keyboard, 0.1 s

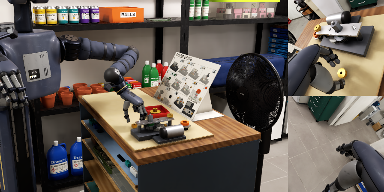R -373 284 909, 0 100 0, 82 0 -58, 96, tips 15 -12 123, 21 106 124, 4 106 125, -13 107 122, -28 104 102. L -42 542 1418, 1 100 0, -96 1 27, 38, tips 15 -20 124, 24 -73 125, 6 -73 126, -10 -40 66, -21 -39 60. Base. Camera 590, 0 29 96, 100 0 0

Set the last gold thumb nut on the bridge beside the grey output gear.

L> f5
